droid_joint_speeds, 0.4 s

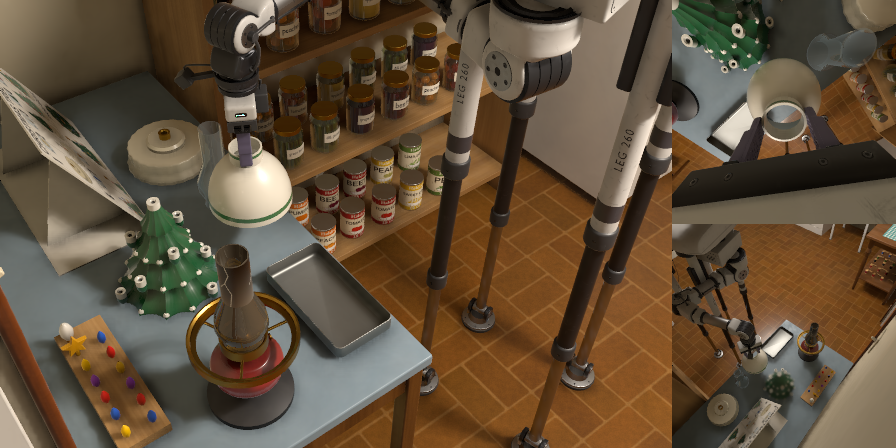R joints 111 96 -87 115 -83 91 -133, 506 -355 964, 0 0 -100, -68 -73 0, 57. Torso joints 660. Camera 1197 402 1774, -56 -45 -70, -63 78 0

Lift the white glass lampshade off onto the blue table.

[-0.01, -0.20, -0.35, 0.01, -0.33, -0.23, 0.02, 0.54, 0.000]
